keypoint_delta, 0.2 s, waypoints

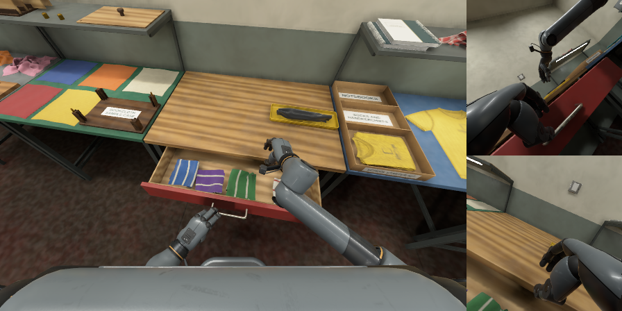R 131 545 388, -22 91 34, 16 -31 94, 34, tips 16 21 123, 26 72 124, 6 72 124, -13 40 66. L -69 665 180, 44 67 60, -42 74 -52, 28, tips 17 -25 124, 25 -69 125, 6 -69 125, -13 -41 67. Base. Head 0 55. Camera 1406, 0 82 57, 100 0 0

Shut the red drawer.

R501501499498500499499496507t500500500i500500500m500500500r500500500 L506520496507488516502475516t500501500i500500500m500499500r500500501 B499500500 E501500
